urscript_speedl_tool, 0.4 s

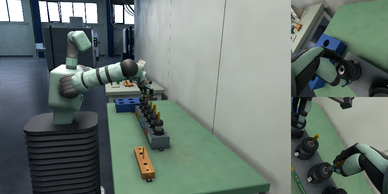R 21 380 1358, 0 100 0, 86 0 52, 4, tips 12 31 104, 20 47 105, 5 48 105. L -18 435 1546, -1 97 -25, -7 -25 -97, 45, tips 12 -9 105, 21 -66 105, 5 -67 105. Camera 576, 0 26 97, 100 -1 0

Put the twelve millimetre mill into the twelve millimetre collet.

speedl(in_tool([0.002, -0.006, 0.061, 0.00, 0.00, 0.00]), a=5) # right
rq_move(255) # right
set_thumb([0.000, 0.000, 0.000]) # right
set_index([0.000, 0.000, 0.000]) # right
set_middle([0.000, 0.000, 0.000]) # right
speedl(in_tool([0.000, 0.000, 0.000, 0.00, 0.00, 0.00]), a=5) # left
rq_move(160) # left
set_thumb([0.002, 0.003, 0.000]) # left
set_index([0.000, 0.000, 0.000]) # left
set_middle([0.000, 0.000, 0.000]) # left
